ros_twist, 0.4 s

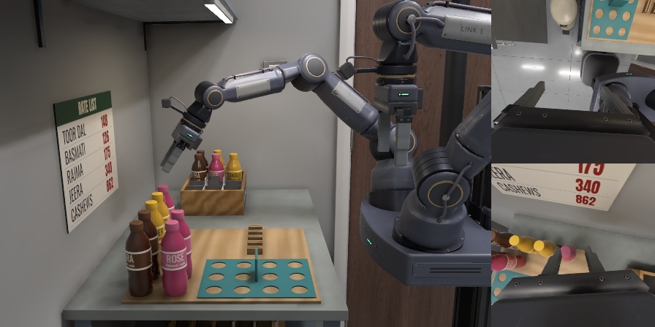R 714 -8 221, 54 17 -82, 30 -95 0, 45. L 218 382 335, 0 0 -100, 0 -100 0, 110. Base. Camera 438 1218 510, 5 -97 -23, -100 -5 -2

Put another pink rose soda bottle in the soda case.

right_twist: {linear: {x: 0.011, y: 0.050, z: -0.052}, angular: {x: 0.00, y: -0.01, z: 0.03}}
right_gripper: {position: 0.045}
left_twist: {linear: {x: 0.000, y: 0.001, z: 0.000}, angular: {x: 0.00, y: 0.00, z: 0.00}}
left_gripper: {position: 0.110}
cmd_vel: {linear: {x: 0.000, y: 0.000}, angular: {z: 0.000}}
